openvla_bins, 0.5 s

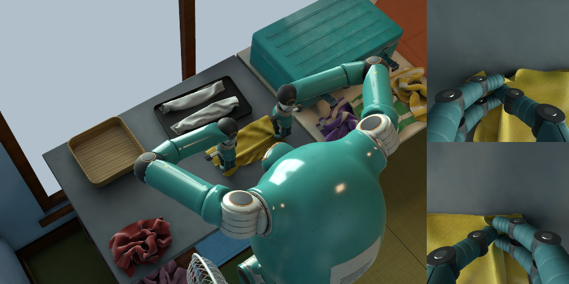R 244 -32 1973, -2 54 84, 52 73 -45, 0, tips 0 -9 146, 12 3 147, -12 3 147. L 39 83 1897, -3 54 84, -52 -73 45, 0, tips 0 4 146, 12 -2 147, -12 -2 147. Base. Camera 2466, 2 -52 -85

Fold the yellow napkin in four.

125 114 107 129 129 130 0 128 128 128 128 128 128 128 128 128 124 111 108 132 128 127 0 128 128 128 128 128 128 128 128 128 128 128 128
